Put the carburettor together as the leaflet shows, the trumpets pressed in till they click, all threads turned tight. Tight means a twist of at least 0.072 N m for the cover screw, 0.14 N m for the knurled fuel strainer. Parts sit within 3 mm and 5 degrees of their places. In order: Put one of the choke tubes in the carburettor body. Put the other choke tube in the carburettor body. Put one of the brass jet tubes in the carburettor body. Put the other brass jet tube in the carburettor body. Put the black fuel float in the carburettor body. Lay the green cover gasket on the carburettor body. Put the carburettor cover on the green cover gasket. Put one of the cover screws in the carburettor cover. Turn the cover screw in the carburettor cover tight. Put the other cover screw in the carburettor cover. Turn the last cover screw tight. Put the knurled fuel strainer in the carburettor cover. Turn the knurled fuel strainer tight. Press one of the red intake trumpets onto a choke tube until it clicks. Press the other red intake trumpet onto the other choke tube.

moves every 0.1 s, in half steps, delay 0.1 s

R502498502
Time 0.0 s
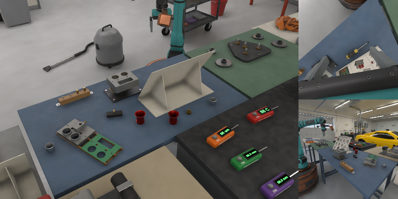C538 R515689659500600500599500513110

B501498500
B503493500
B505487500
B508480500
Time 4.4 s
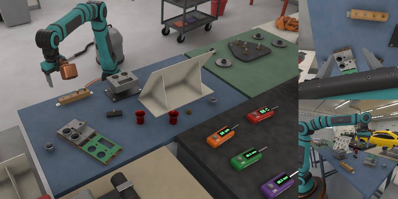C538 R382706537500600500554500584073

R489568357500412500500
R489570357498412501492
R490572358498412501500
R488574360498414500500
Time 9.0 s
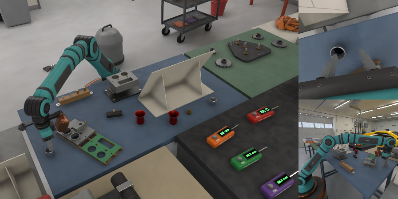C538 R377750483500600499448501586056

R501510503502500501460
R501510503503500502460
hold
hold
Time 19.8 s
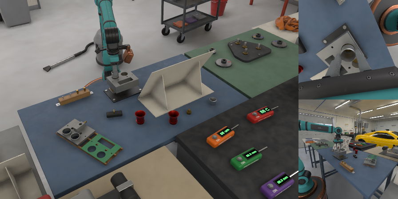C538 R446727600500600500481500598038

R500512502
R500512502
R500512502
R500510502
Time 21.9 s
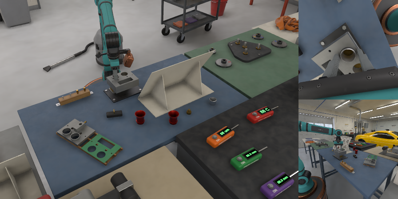C538 R446733600500600500481500598048

R485462493
R460452476
R431456458
R406464441
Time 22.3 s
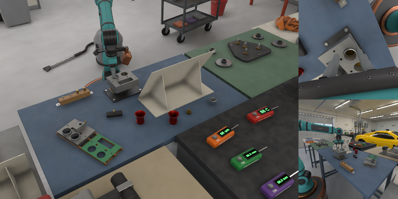C538 R441727596500600500481500598048

R389472431
R382476428
R382482428
R393482434
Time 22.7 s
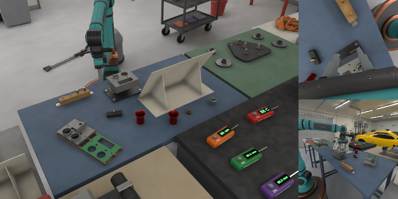C538 R422722584501600500481500598048

R413486446
R443490466
hold
hold
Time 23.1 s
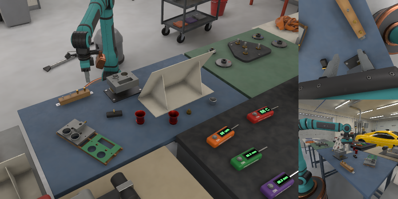C538 R410721577500600500481500598048

hold
hold
B499502500
B498506500
B495513500
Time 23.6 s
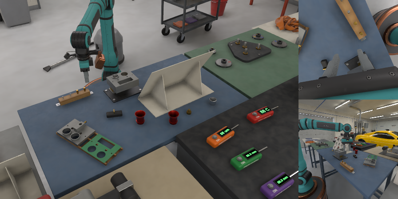C538 R410721577500600500481500598048

B492520500
B490527500
B488534500
B485540500
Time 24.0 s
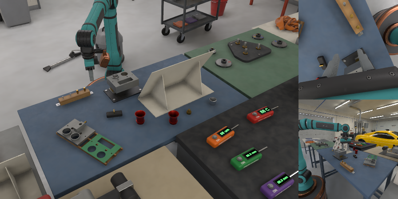C538 R419721582500600500481500598048

B482545499
B481550499
B479555500
B478559500
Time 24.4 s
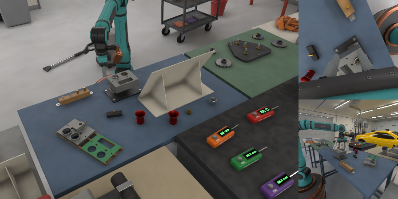C538 R438721593500600500481500598048

B476563500
B475565499
B475567499
B475568500
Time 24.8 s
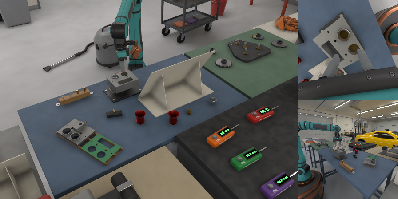C538 R463721607500600500481500598048

B474568500
B474568499
B475567499
B476565500
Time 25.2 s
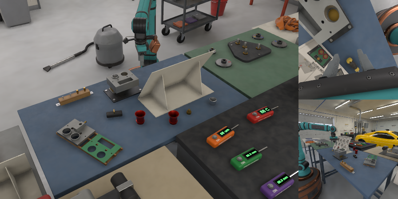C538 R490721622500600500481500598048

B476562500
B477559500
B479555500
B481551499
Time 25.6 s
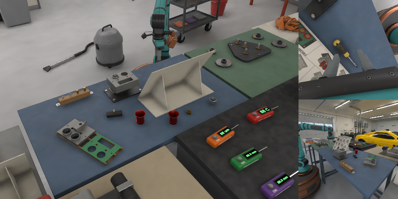C538 R515721636500600500481500598048

B483546499
B485540500
B487534500
B490527500
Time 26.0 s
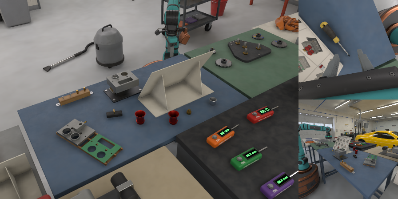C538 R532721645500600500481500598048

B492521500
R498498502 B495514500
B497507500
hold
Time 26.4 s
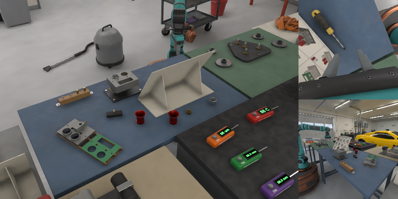C538 R540721649500600500481500598048

hold
hold
hold
R534484492500516498500
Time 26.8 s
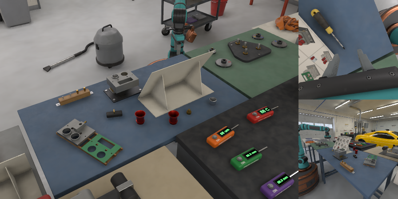C538 R540721649500600500481500598048

R569472483501534494503
R602460473500548490500
R616456469499556490500
R623454467498558488500
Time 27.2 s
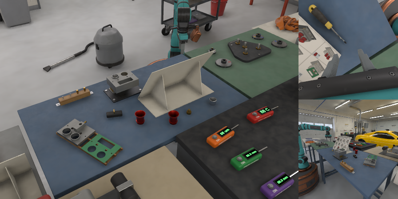C538 R551717646503600500500500600051

R625454465497560488500
R624456464496560486500
R625454464495560487503
R625454465494560487500
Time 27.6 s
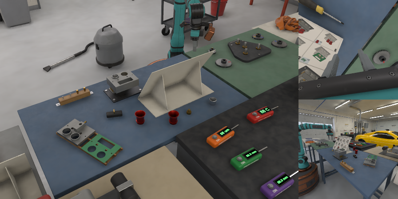C538 R572709640509600497534500594053

R625454463494562490500
R624454460492562489500
R619458457491564489500
R606470450490566490500
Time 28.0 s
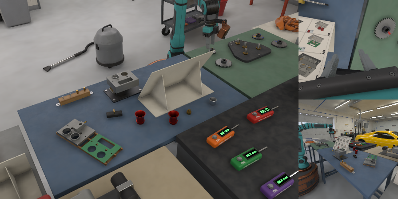C538 R592702633512599489565500576054

R587484443489570491500
R561498442487576491500
R542508441484584491500
R524516440481588494500
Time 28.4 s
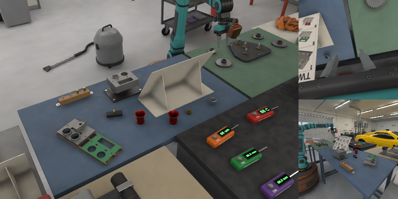C538 R606700624510597479590500543054

R512524436480590496500
R506530434480592499500
R503532434480592502500
R501532434480592504500
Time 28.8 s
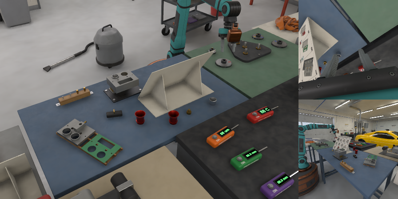C538 R609704613497594467600500491054

R500534435481592507500
R497534436484592509500
R498534437485592511500
R496534441487592513500
